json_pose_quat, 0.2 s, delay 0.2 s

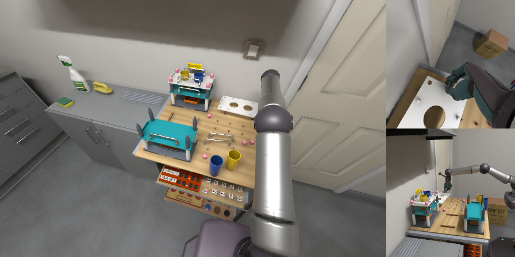R 779 -27 925, 26 30 -92, -11 -94 -34, 1, tips 15 38 124, 23 53 125, 6 55 125, -9 41 58, -21 38 54. Base. Camera 19 176 1517, 64 19 -75, 28 -96 0
{"arm": {"position": [0.779, -0.027, 0.925], "rotation": [0.163, -0.976, 0.075, -0.123], "gripper": 0.001, "thumb": [0.015, 0.038, 0.124], "index": [0.023, 0.053, 0.125], "middle": [0.006, 0.055, 0.125], "ring": [-0.009, 0.041, 0.058], "little": [-0.021, 0.038, 0.054]}, "base": [0.000, 0.000, 0.000]}

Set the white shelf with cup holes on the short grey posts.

{"arm": {"position": [0.760, -0.018, 1.025], "rotation": [0.172, -0.975, 0.068, -0.123], "gripper": 0.000, "thumb": [0.018, 0.065, 0.112], "index": [0.021, 0.041, 0.120], "middle": [0.005, 0.043, 0.118], "ring": [-0.010, 0.041, 0.057], "little": [-0.020, 0.038, 0.054]}}
